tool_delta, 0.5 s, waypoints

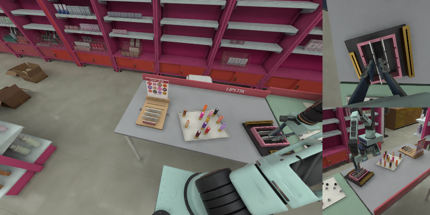R 672 611 280, 0 100 0, -6 0 100, 16. Base. Camera 672, 0 77 64, 100 0 0

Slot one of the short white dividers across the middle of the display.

R553519439500500501500 B500500500
